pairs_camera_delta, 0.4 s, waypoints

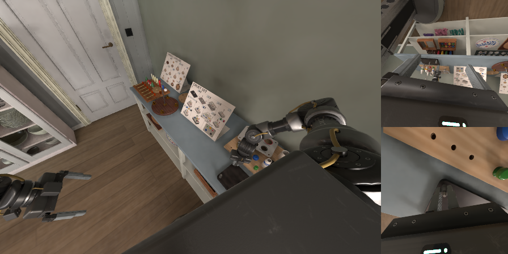R 289 232 818, 0 64 77, 97 20 -16, 14. L -375 234 452, 54 38 75, -33 -72 61, 110. Base. Camera 815, 0 -65 -76

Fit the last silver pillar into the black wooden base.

R: position x=+0 y=+1 z=+1 grip=+14 | L: position x=+0 y=+0 z=+0 rotation rx=+0.0 ry=+0.1 rz=+0.0 | base forward=+0 left=+0 turn_left=+0.0
